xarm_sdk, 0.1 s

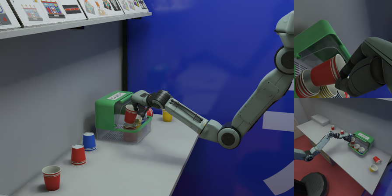R 806 -56 175, 40 -50 -77, 82 -18 54, 0, tips 20 47 149, 23 61 150, 8 54 76, -13 52 67. Base. Camera -158 1530 742, 48 -84 -26, -87 -50 1
arm.set_servo_cartesian([805.9, -55.6, 175.0, 144.7, 19.9, 64.2])
arm.set_gripper_position(0)
arm.move_thumb(19.7, 46.8, 148.5)
arm.move_index(22.9, 60.9, 150.0)
arm.move_middle(8.2, 53.6, 75.7)
arm.move_ring(-13.4, 51.7, 67.4)
base.move(0.0, 0.0, 0.0)

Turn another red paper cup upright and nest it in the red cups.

arm.set_servo_cartesian([817.2, -56.0, 178.0, 154.3, 25.2, 67.9])
arm.move_thumb(21.5, 57.0, 145.4)
arm.move_index(23.6, 52.1, 147.0)
arm.move_ring(-13.3, 51.8, 67.4)
